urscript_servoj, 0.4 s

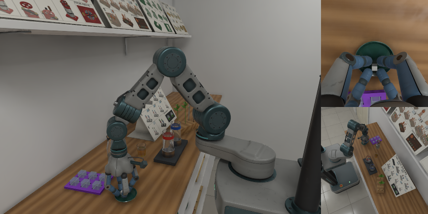R joints 19 -51 30 116 0 34 -12, 513 136 22, 0 0 -100, 71 70 0, 21, tips 0 -20 157, 20 0 157, 0 20 157, -20 0 157. Torso joints 582. Base. Camera 148 696 564, 32 -90 -31, -94 -33 -2
servoj([0.3301, -0.8962, 0.5295, 2.0256, -0.0028, 0.5876, -0.2139])
rq_move(221)
set_thumb([0.000, -0.020, 0.157])
set_index([0.020, 0.000, 0.157])
set_middle([0.000, 0.020, 0.157])
set_ring([-0.020, 0.000, 0.157])
set_torso([0.582])
set_base([0.000, 0.000, 0.0000])

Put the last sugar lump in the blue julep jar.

servoj([0.3308, -0.8967, 0.5290, 2.0264, -0.0032, 0.5867, -0.2139])
rq_move(230)
set_thumb([0.000, -0.015, 0.157])
set_index([0.016, 0.000, 0.157])
set_middle([0.000, 0.015, 0.157])
set_ring([-0.015, 0.000, 0.157])
